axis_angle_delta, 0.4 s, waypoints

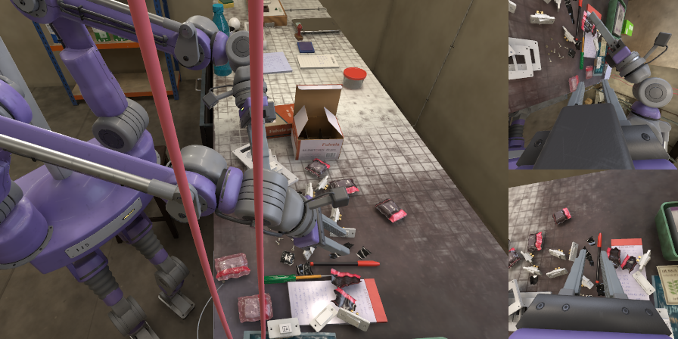R 594 233 89, 42 53 -74, 63 -76 -19, 27. L 415 210 184, 60 -49 -64, 57 -30 76, 34. Camera 670 -123 615, -45 54 -71, 77 64 0

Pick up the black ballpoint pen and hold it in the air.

right position: -3.0 -2.5 -3.2; rotation: -0.47 -0.88 -0.08 11.7; gripper: 3.4
left position: -3.2 -0.2 0.1; rotation: 0.30 0.06 0.95 1.6
